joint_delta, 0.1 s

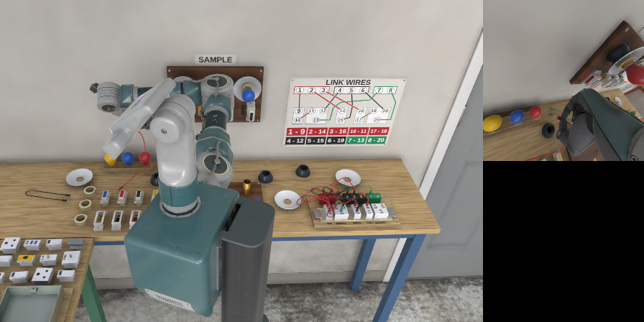R joints 112 74 -113 100 -115 109 -46, 460 -487 1073, 10 -3 -99, -37 -93 -1, 0, tips 17 38 106, 19 52 108, 7 45 63, -11 43 56, -22 42 51. Torso joints 750. Base. Camera -244 532 1916, 24 -74 -63, -94 -33 3

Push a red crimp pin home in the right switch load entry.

R559457475447576567555500t505527479i506475477m500500500r500500500l501499501 T503 B500500500
